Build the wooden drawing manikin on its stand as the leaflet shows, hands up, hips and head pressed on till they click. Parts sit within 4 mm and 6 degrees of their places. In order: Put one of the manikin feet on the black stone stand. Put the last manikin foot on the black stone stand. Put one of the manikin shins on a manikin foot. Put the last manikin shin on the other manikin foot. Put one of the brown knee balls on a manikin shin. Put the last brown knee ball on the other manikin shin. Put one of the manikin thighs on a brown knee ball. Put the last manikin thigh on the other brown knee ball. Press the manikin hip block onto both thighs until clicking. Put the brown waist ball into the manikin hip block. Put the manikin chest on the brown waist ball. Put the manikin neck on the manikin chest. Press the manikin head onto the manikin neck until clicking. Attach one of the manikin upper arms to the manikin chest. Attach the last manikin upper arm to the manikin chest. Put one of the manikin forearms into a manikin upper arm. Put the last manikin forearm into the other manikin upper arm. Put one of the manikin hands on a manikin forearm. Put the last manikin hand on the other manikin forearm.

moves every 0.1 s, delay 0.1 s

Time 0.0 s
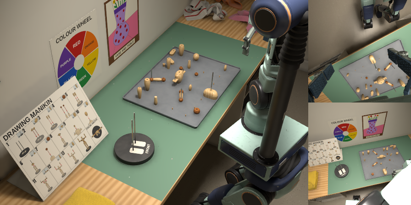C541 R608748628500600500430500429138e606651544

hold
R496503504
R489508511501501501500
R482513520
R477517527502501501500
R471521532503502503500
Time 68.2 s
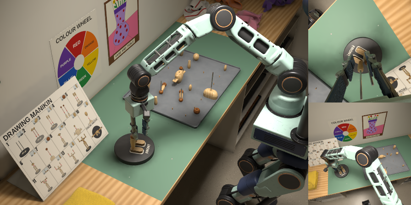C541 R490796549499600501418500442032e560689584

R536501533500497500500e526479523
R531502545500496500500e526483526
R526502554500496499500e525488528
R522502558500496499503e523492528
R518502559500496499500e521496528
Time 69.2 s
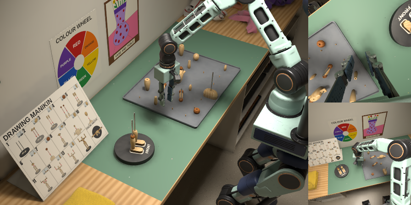C541 R516798605500600500429500430035e586677612

R514503561500494500500
R514503562500495499500
R514502560501495500500
R514503561501495500500
R515503561501495500500e515516524
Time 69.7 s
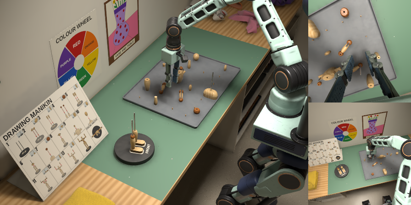C541 R523799639500600500437500423035e595681626

R514503562501495500500
R514502562501495500500
R514503561500495500500
R515505560500496500500
R514507559501496500500e505528520
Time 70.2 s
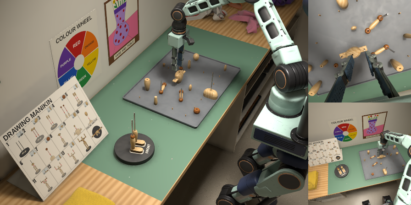C541 R530801673501600499444500417035e602692639

R512510554501496500500e502530518
R511515549501497500500e499532516
R508521537502498500500
R505525525
R502522512501499500500
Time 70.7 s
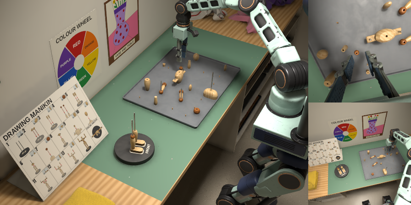C541 R536809699501600499449500414035e602709648

R501518505
R499510501
R499503500
hold
hold
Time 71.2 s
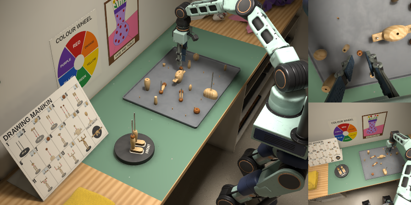C541 R536815701501600500450500414035e600715650

R500508500
R500516500
R499519500
R500518500
R500514500
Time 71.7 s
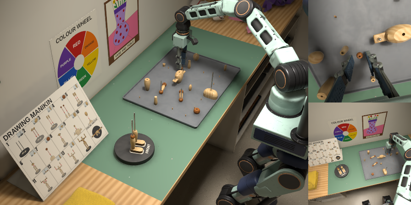C541 R536822701501600500450500414035e600718650

R500510499
R500505499
hold
hold
R500500501500499501465
hold
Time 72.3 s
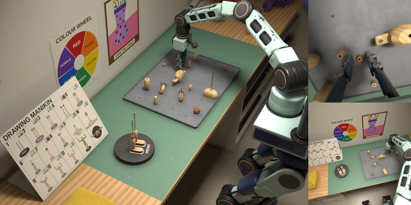C541 R536825701501600500450501414035e599720651

R500500500500500500500
hold
hold
hold
hold
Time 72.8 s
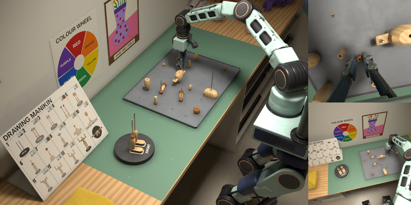C541 R536825701500600500450500413018e599720651

hold
R500491500
R500481499
R498470495500501500500
R495465487500502500500e505476494
R490463474500503500500
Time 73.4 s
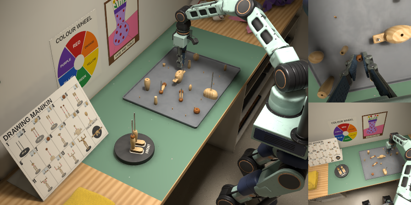C541 R536818700500600501450501414018e600715650

R485465461499503500500
R480472453499504499500
R478479448499504499500
R477482445499504500500e492475481
R478482444499505500500e492477481
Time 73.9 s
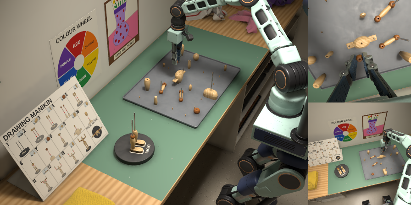C541 R527801679500600501444501417018e599697641

R478483445499506500500e489480480
R477484445499505500500e487482479
R478484445499505500500e486484478
R478484446500506500500e486486478
R477483445500506500500
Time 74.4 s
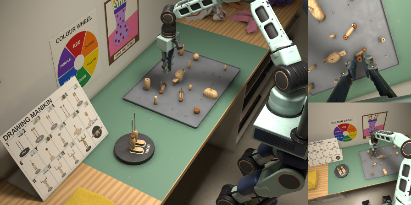C541 R516792648500600501436501423018e594685629

R477483445499506500500
R478483445499506500500
R478484445499505500500
R478483445499505500500e483496479
R478484446500505500500e483498480
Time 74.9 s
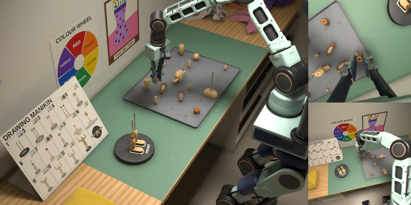C541 R504782617500600501428501431018e585679615

R477484446500505500500
R477484446500505500500
R477483446499505500500
R479484447499504501500
R480486451500503501500e482506478
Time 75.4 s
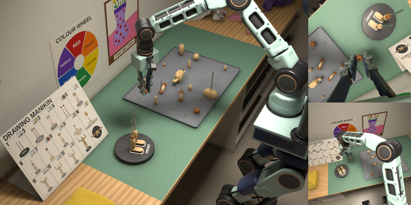C541 R492773587500600501421501438018e575679601

R483489457500503500500
R485495464
R488501471
R493508483500501501500
R497512493
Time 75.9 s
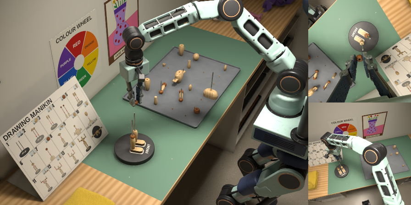C541 R484769565500600501419501442018e566683590

R499509499
hold
hold
hold
hold
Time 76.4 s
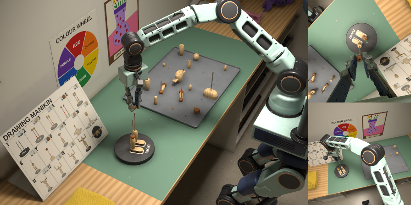C541 R483772563500600501418500443018e565684589

R500502500
R500504500
R500506499
R500506499
R500506500
R500505500500501500500
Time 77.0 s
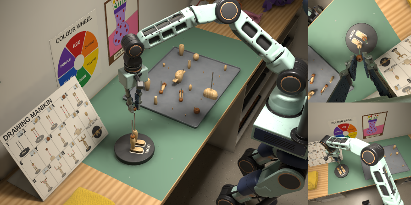C541 R483774563500600501418500443018e564685589

R500505500
R500505500
R500506500
R500505500
R500505500
